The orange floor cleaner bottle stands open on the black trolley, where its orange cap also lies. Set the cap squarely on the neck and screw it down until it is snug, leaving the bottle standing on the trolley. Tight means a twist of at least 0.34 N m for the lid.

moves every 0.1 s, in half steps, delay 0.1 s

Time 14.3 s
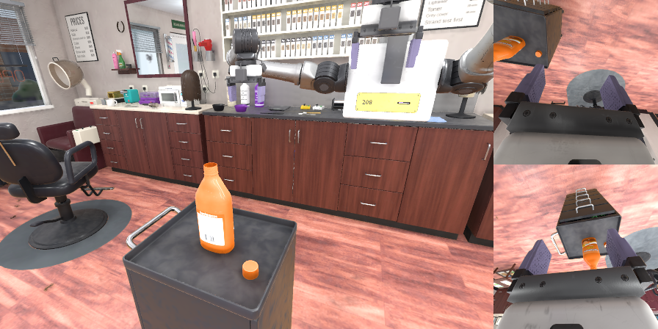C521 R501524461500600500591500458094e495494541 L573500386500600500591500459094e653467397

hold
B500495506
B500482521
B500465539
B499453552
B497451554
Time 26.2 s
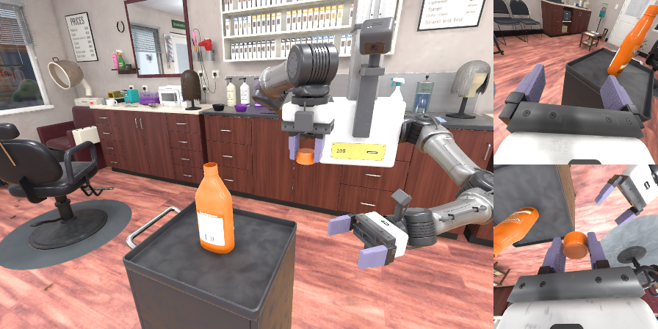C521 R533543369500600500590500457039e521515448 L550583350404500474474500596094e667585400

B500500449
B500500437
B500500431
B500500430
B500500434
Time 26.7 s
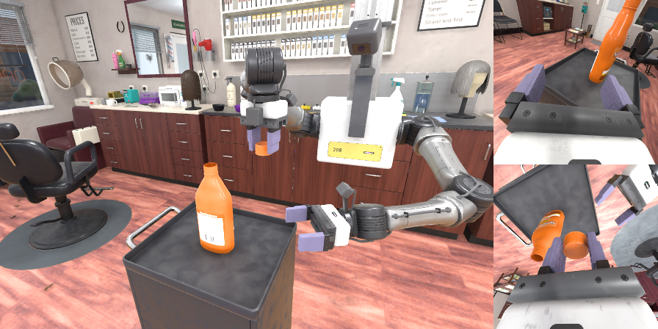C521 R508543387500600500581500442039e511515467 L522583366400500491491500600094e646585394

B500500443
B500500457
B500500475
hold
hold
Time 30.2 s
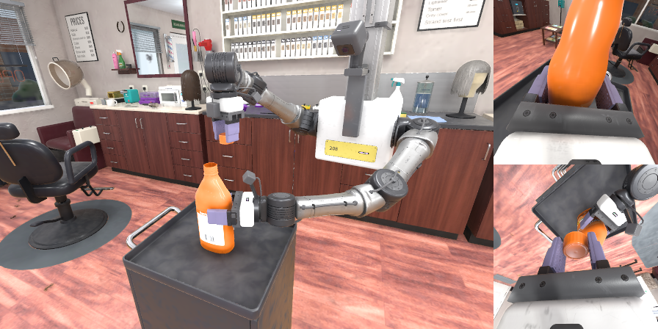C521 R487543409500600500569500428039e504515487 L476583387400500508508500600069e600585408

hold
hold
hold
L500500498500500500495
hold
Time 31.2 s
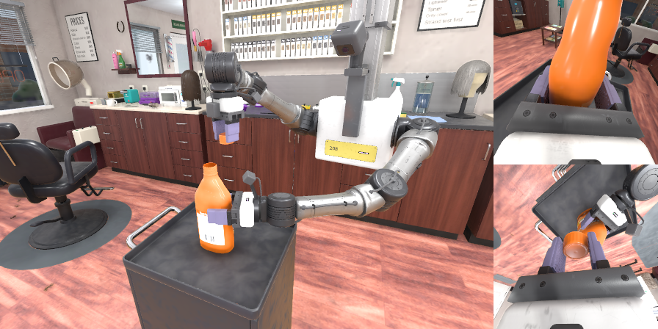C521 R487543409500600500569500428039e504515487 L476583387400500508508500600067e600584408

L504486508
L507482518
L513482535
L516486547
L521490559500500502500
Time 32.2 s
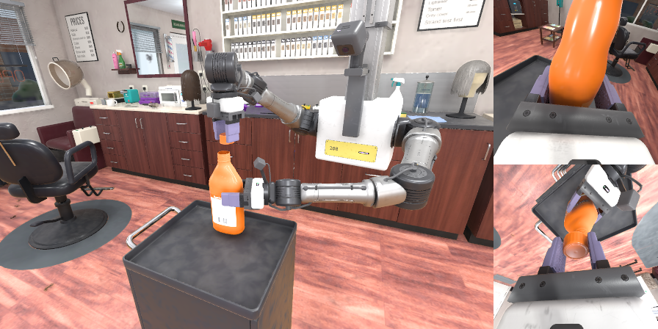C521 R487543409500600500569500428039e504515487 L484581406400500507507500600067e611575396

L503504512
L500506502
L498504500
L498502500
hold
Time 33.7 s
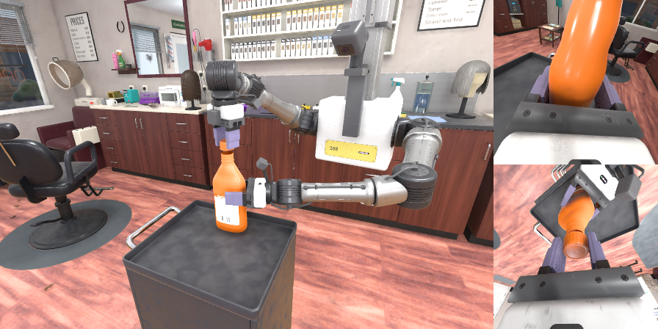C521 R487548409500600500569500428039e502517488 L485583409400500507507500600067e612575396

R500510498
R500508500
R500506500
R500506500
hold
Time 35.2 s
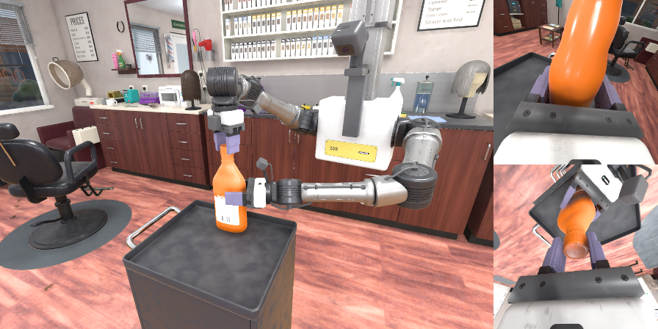C521 R487551409500600500569500428039e501518489 L485583409400500507507500600067e612575396

hold
hold
hold
R500508500
R500518500
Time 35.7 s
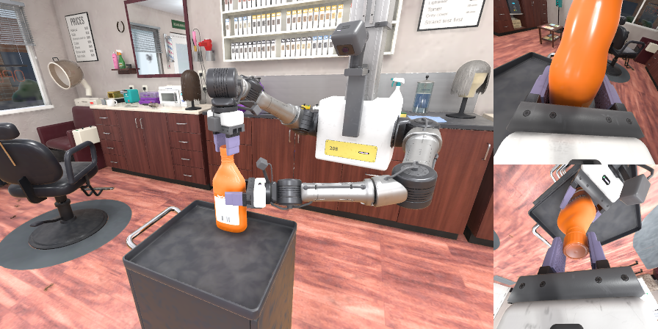C521 R487552409500600500569500428039e501518489 L485583409400500507507500600067e612574396

R500520500
R500514500500504500500
R500508498500520500500
R500504498500542500500 L498498498500500502504
R500504500502568500500e508490498
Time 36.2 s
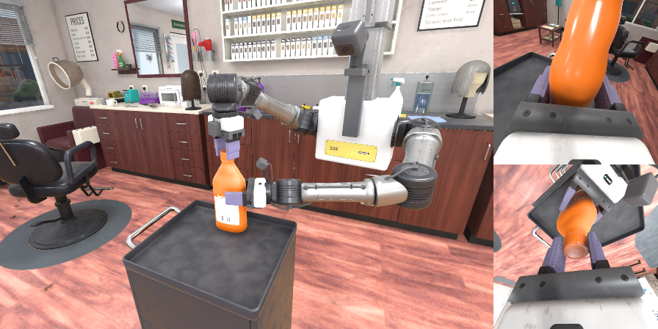C521 R487555409500600500565500424039e500519490 L485583409400500508508500600066e612574396

R500504500500590500500 L500498500
R500504500500606500500
R500504500500614500500
R500504500502616500500e514484499
R500504500500618500500
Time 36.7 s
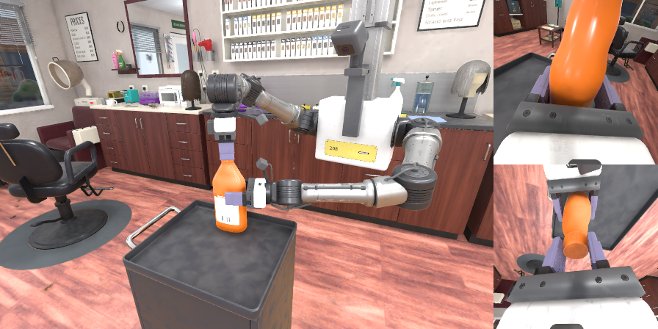C521 R487555409500600500493500400039e501517490 L485583409400500508508500600066e612575396

R500504500500618500500e504494500
R500504500500618500500
R500504500502616500500e500504500
R502504500502616500500
R502504500500618500500e498502500
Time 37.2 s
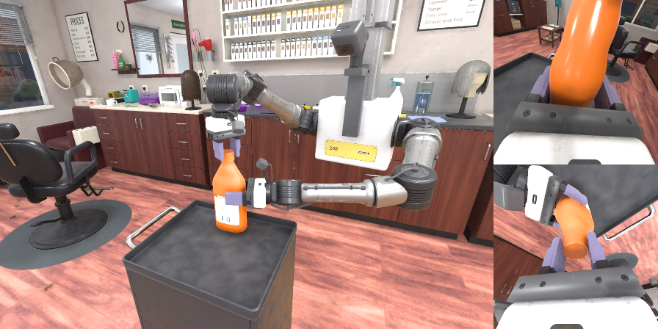C521 R487555409500600500411500454039e503515489 L485583409400500508508500600066e612575396

R502504502500618500500e496504502
R500504502500616500500
R500504500500616500500e500500498
R502504500502618500500
R502504500500618498500e500500498
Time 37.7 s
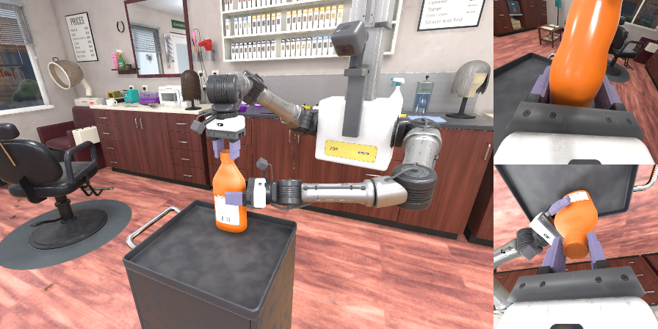C521 R487556409500600500415500552039e503514490 L485583409400500508508500600066e612575396

R502504500500616500500e496506500
R500504500500616500500
R502504500500618498500e496504500
R500504500500616498500
R502502500500610500500e498500500
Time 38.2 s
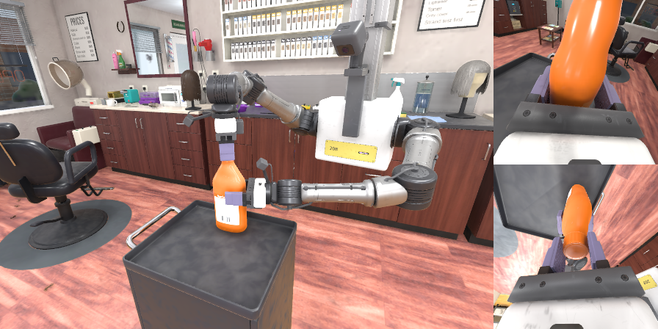C521 R487556409500600500500500600039e503515489 L485583409400500508508500600066e612575396

R502502500500600500500e496504500
R502502500500582500500
R500502500500562500500
R500502500500542500500
R500502500500528500500
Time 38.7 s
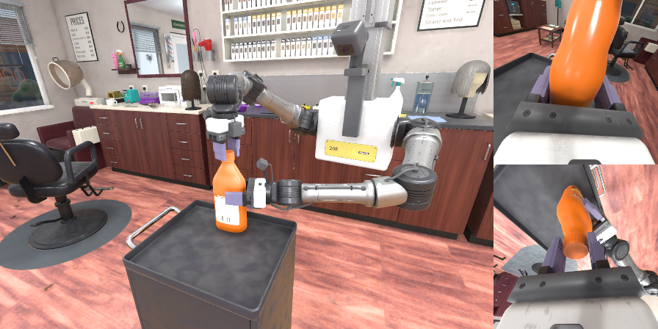C521 R487556409500600500571500570039e503514490 L485583409400500508508500600066e612576396

R500502498
R500502498500514500500
hold
hold
R498502498500512500528 L496502496498488500528
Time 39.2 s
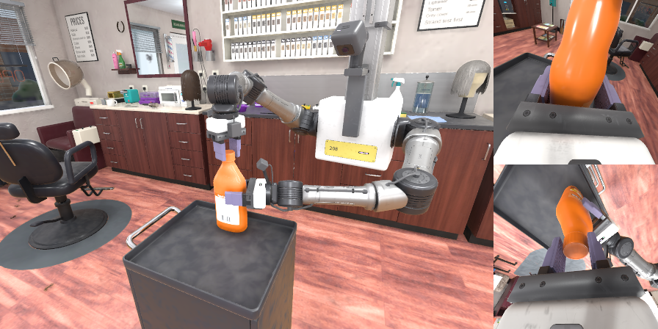C521 R487556410500600500577500564039e503514490 L485583410401500513513500599065e613579396

hold
hold
hold
L498502500
hold
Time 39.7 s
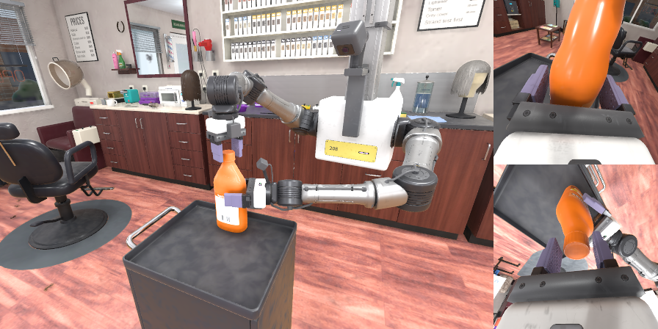C521 R487556409500600500579500561057e503514489 L485583409400500509509500600088e612576396

L502500500
R500486500 L512500499
R500470500 L528500497
R502448502 L554502494
R504432504 L576502493
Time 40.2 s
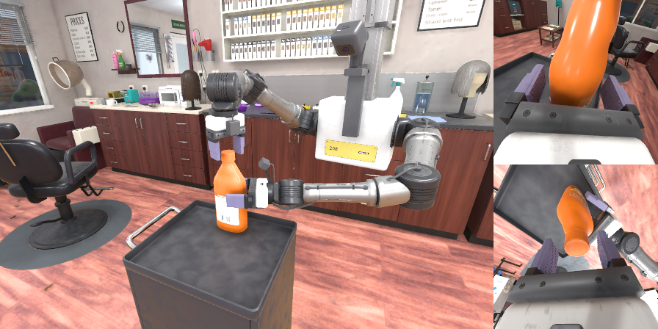C521 R487553409500600500580500560067e504514489 L487583409400500508508501600093e614574394

R509424512 L590500492
R515430521 L590500494
R515448525 L574500495
R513468523 L550500498
R505484512 L524498499
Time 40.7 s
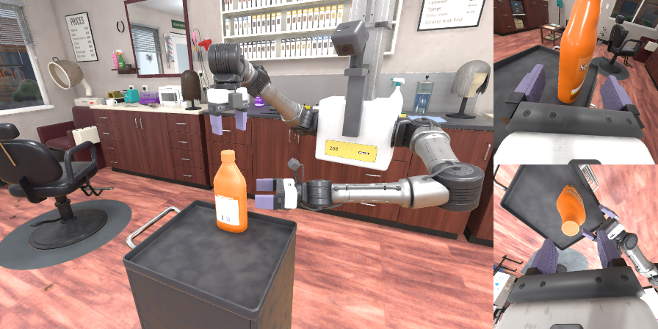C521 R490537413500600500580500560067e508507491 L508583407400500507507500600093e632570385

R502494504 L508500498
hold
hold
hold
hold
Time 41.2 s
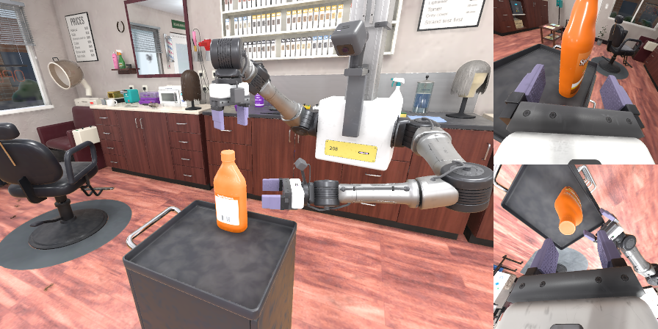C521 R490535415500600500580500560067e507506493 L511583407400500507507500600093e635570384

hold
hold
hold
hold
hold
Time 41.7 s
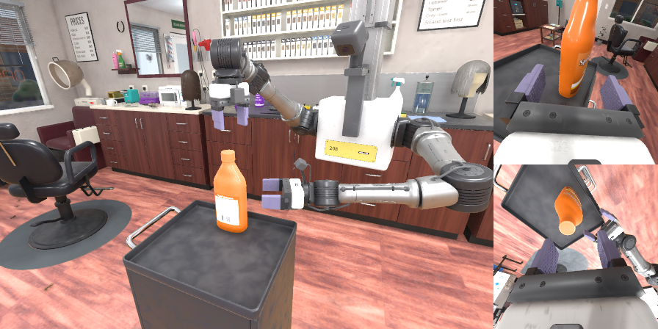C521 R490535415500600500580500560067e507506493 L511583407400500508508500600093e635570384

hold
hold
hold
hold
hold
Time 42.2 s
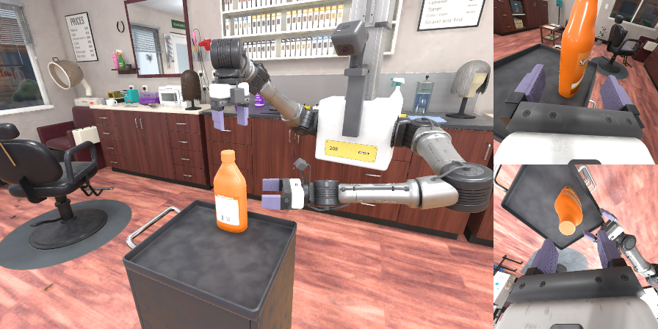C521 R490535415500600500580500560067e507506493 L511583407400500508508500600093e635570384

done
